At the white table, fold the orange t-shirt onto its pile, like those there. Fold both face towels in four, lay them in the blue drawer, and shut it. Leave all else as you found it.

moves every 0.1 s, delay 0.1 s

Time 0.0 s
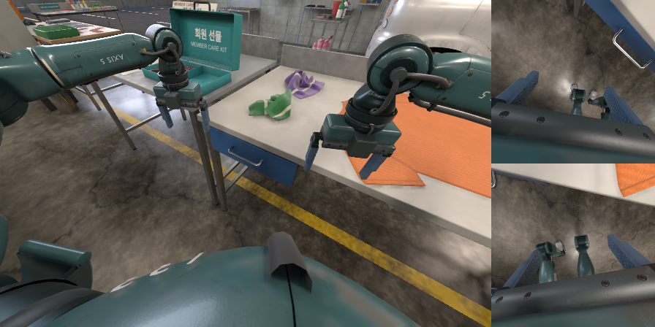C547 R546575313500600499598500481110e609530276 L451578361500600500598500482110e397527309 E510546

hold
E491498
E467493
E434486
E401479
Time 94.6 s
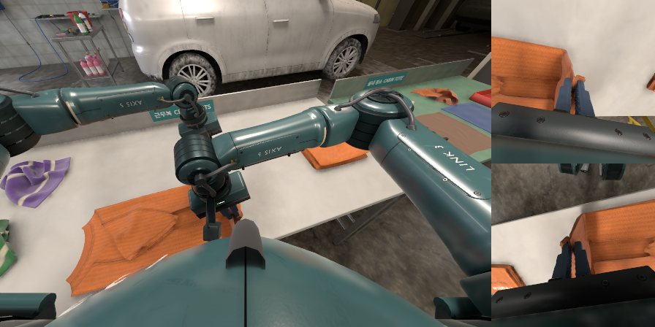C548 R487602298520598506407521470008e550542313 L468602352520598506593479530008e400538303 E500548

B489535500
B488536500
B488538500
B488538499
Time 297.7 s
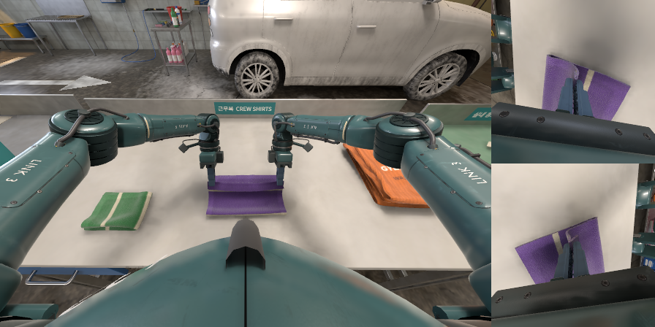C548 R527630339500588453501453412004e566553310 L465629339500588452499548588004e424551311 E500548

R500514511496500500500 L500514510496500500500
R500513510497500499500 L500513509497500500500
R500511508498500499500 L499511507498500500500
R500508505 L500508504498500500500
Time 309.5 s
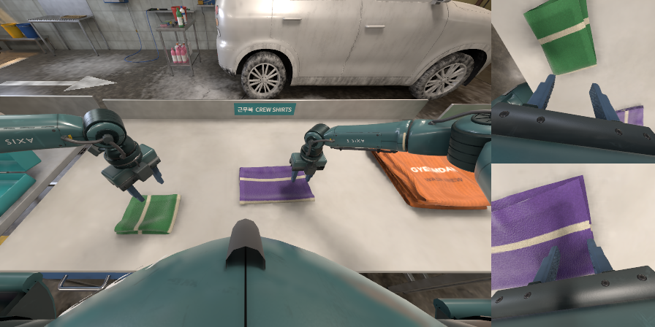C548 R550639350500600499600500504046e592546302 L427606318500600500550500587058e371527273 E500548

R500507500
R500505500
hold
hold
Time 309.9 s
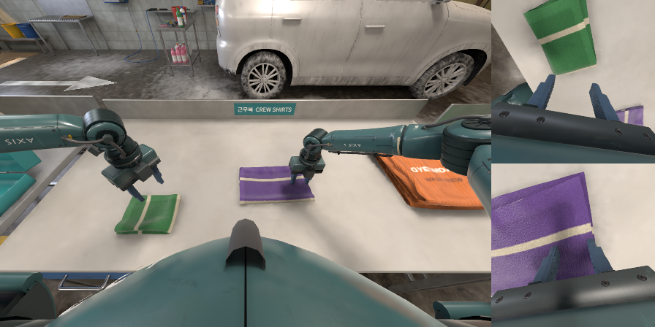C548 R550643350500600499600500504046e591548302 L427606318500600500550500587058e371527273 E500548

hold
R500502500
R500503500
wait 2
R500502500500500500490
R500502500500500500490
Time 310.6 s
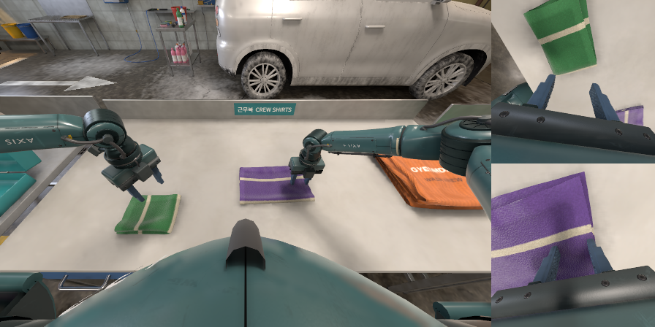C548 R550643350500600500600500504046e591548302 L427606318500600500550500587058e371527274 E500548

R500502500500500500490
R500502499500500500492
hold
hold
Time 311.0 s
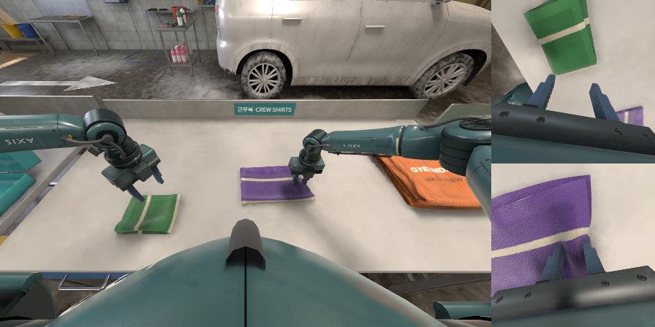C548 R550643350500600500600500504029e591548302 L427606318500600500550500587058e371527274 E500548

R501502500500500500490
R501502500500500500490
R500502500499500500492
hold
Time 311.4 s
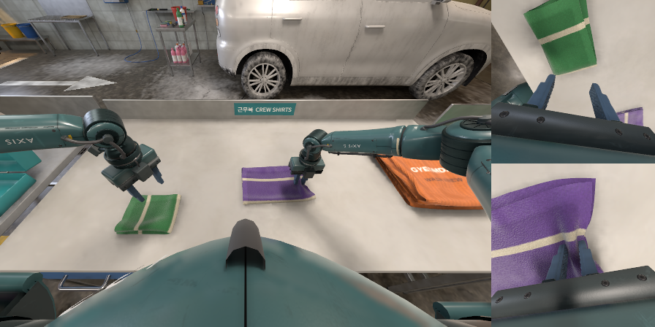C548 R550643350500600500600500504020e591548302 L427606318500600500550500587058e371527274 E500548

R500502500500500500500
R501502499
hold
hold
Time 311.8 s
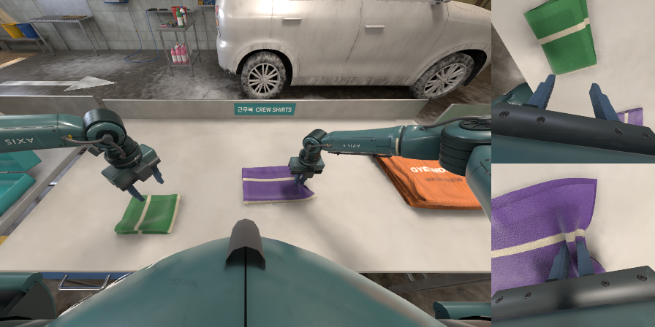C548 R549643350500600500600500504014e591548302 L427606318500600500550500587058e371527274 E500548

R501502500500500500493
R501502500500500500493
R501502499500500500494
R501502499499500500495
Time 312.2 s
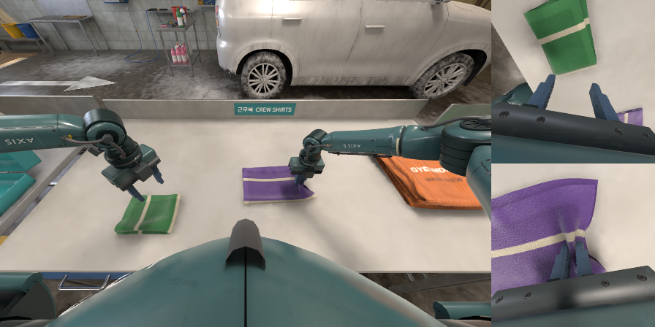C548 R549643350499600500600501504011e591548302 L427606318500600500550500587058e371527274 E500548

R501502500499500500495
R501502500500500499495
hold
R501502500500500500500
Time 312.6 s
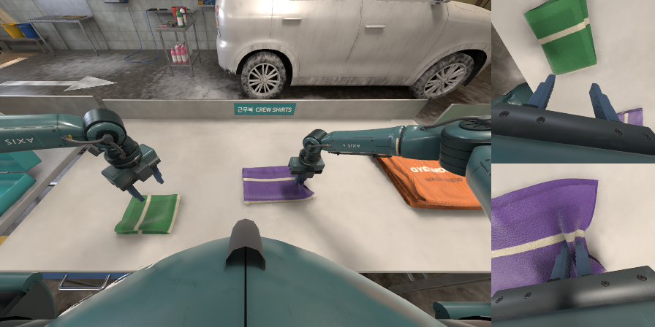C548 R550643350500600500600500504010e591548302 L427606318500600500550500587058e371527274 E500548

hold
hold
hold
R500497499500500498500
R499492499500500497500
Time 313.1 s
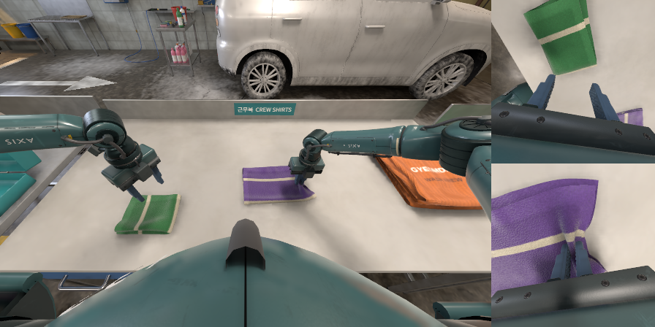C548 R550643350500600500600500504010e591548302 L427606318500600500550500587058e371527274 E500548

R497487500500500496500
R495483500500500495500
R492479499501500493500
R489479499500500491500
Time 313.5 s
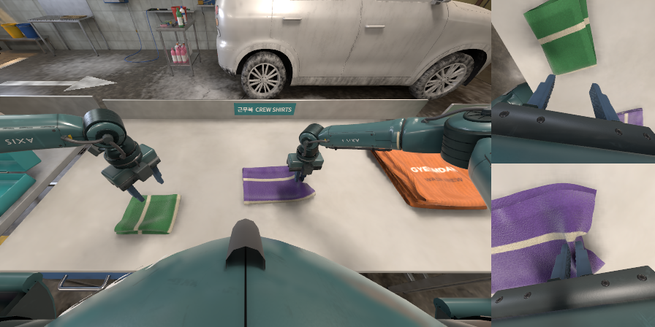C548 R548637350506600500600494504010e590545303 L427606318500600500550500587058e371527273 E500548

R487481499500500490500
R485484499500500489500
R483485499500500489500
R482487499500500489500
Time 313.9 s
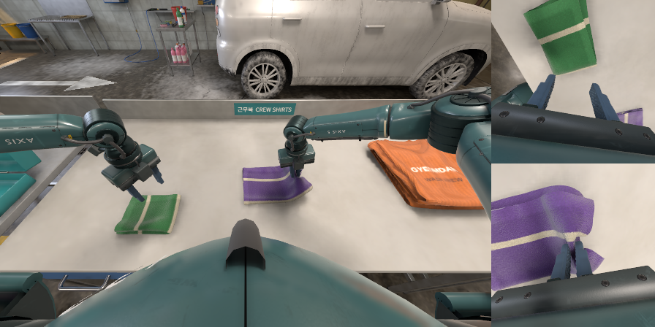C548 R542629349521598500598479505010e582539307 L427606318500600500550500587058e371527273 E500548

R481491499500500489500
R479495499500500489500
R478497499500500489500
R478498499501500490500
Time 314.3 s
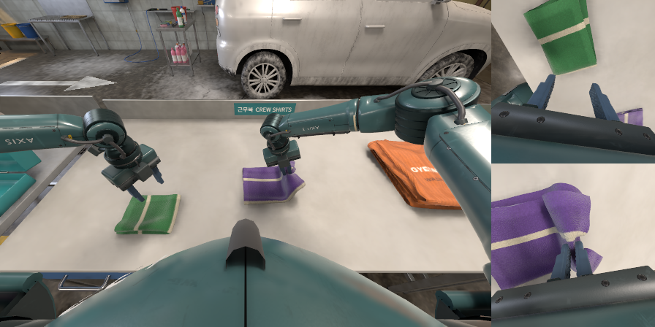C548 R533625349537593500593463505010e569538311 L427606318500600500550500587058e371527273 E500548

R478499499501500491500e464502504
R478501499500500491500
R477503500500500491500
R477507499500500492500
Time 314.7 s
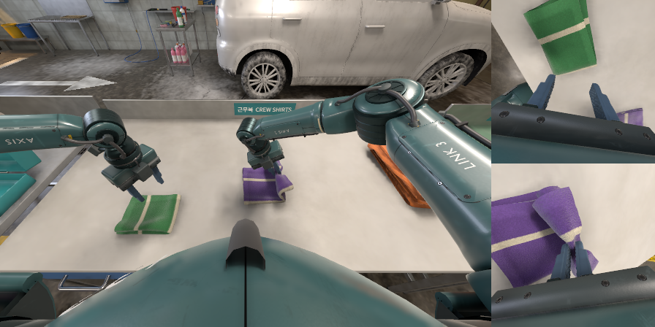C548 R525625349548588501588452505010e553539313 L427606318500600500550500587058e371527273 E500548

R478509499501500493500
R480510499501500493500
R482511499500500494500
R485512500500500495500e476524490
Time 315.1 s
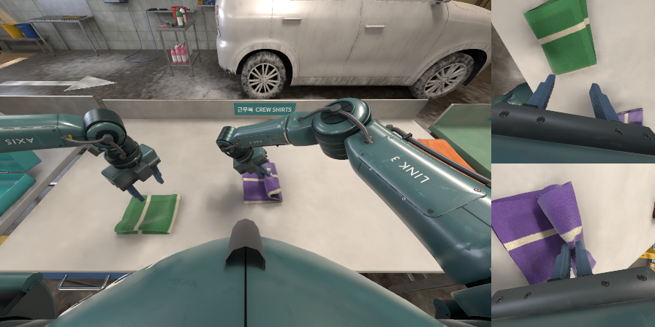C548 R514629348559581501581441504010e537546311 L427606318500600500550500587058e371527273 E500548

R490511500501500496500
R494510500
R496505500
hold
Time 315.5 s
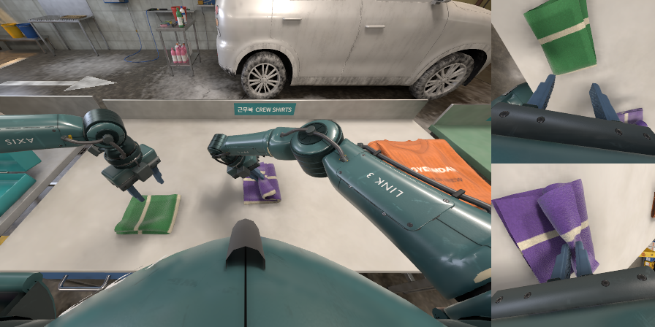C548 R510634348563578501578437504010e528555307 L427606318500600500550500587058e371527273 E500548

R500500500
hold
hold
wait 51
R499500500499500501509
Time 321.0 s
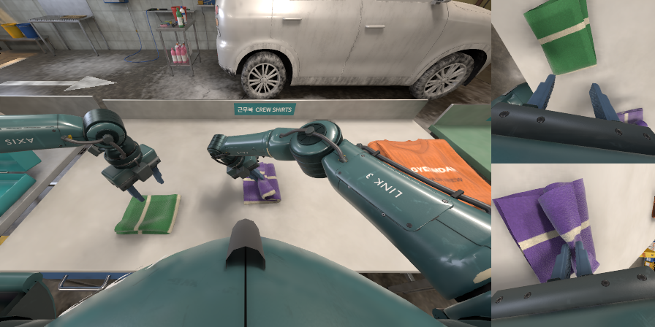C548 R510634348563578501578437504010e528555307 L427606318500600500550500587058e371527273 E500548

R499500500499500502514
R499499500500500503500
R499498500500500505519
R499496500500500508500
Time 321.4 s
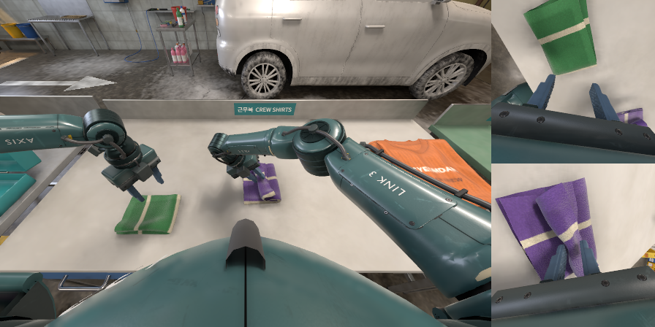C548 R510633348560580501580440504024e529554308 L427606318500600500550500587058e371527273 E500548

R499495500500500509521
R499494500500500510500
R499493500500500510515
R500492500500500510500
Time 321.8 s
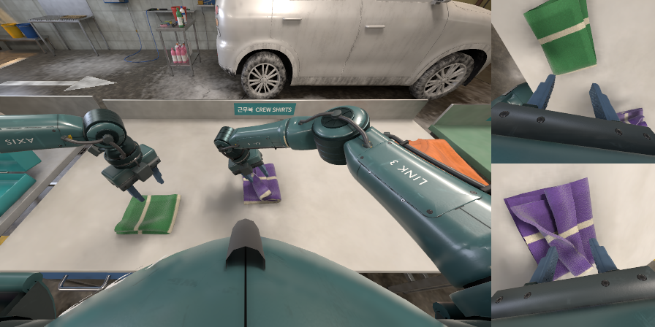C548 R509631348548588501588452504058e538549311 L427606318500600500550500587058e371527273 E500548

R501491500499500510509
R503491500499500510500
R503490500500500511504
R504490499500500510500
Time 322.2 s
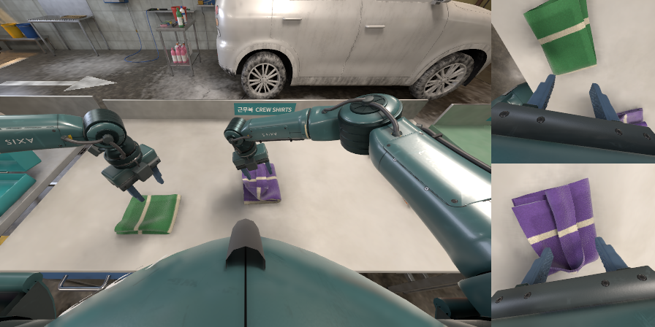C548 R510627348534594501594466505075e548545313 L427606318500600500550500587058e371527273 E500548

R504488500499500510503
R505489500499500509500
R506490500500500508500
R505491500500500507500
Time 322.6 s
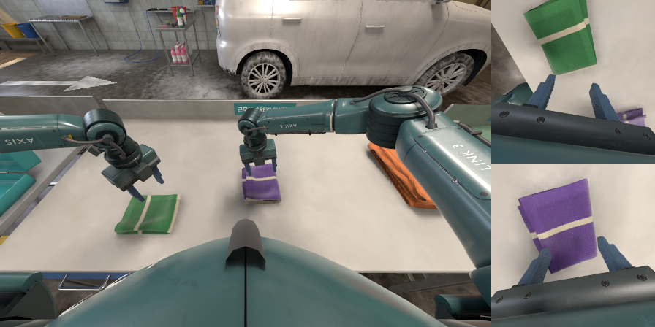C548 R511622348520598500598480505078e559541313 L427606318500600500550500587058e371527273 E500548

R504492500500500505500
hold
hold
R500500500
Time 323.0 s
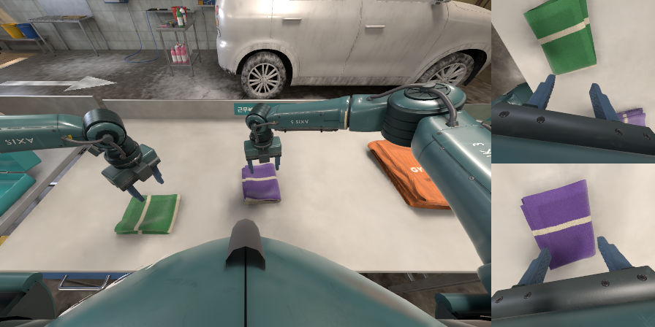C548 R513620348514599501599486505078e565540312 L427606318500600500550500587058e371527273 E500548

hold
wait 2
R503503501500500503497
R507506501500501505500
R510509502499501506494
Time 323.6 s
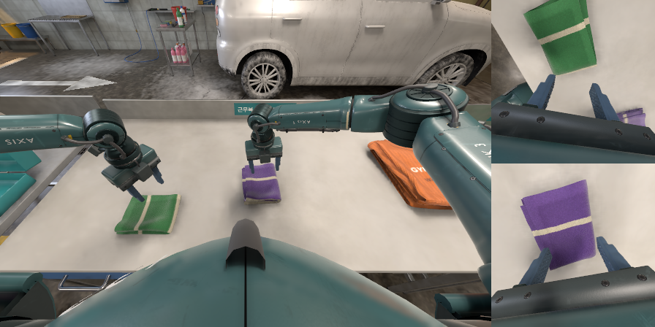C548 R514621348512599500599488504075e567540312 L427606318500600500550500587058e371527273 E500548

R511510502500501508486
R512513502500502510500
R512515502500502510495
R510516502500501509500
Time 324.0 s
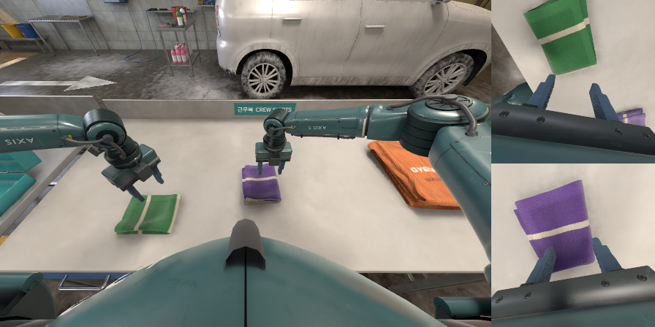C548 R519626349499600500600501502057e575543309 L427606318500600500550500587058e371527273 E500548

R509518502500500507497
R508519502500500506500
R508520501500500505500
R505519501500500504500
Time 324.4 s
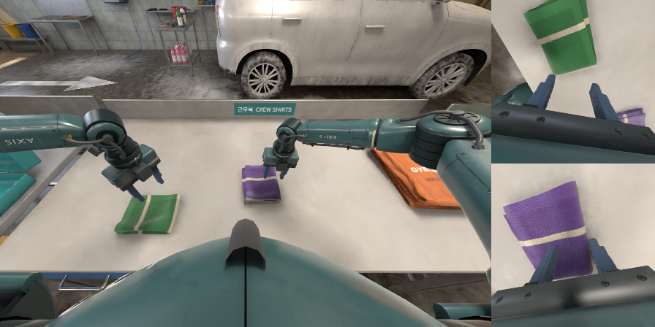C548 R523634350489599500599511501054e581549306 L427606318500600500550500587058e371527273 E500548

R502517501
R500514500500500501500
R500511500
R500506500
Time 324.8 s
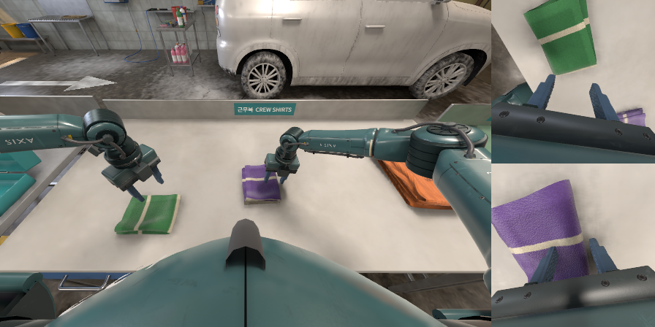C548 R524641350486599500599514502054e582554305 L427606318500600500550500587058e371527273 E500548

hold
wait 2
R500501500
R500502500
R500503500
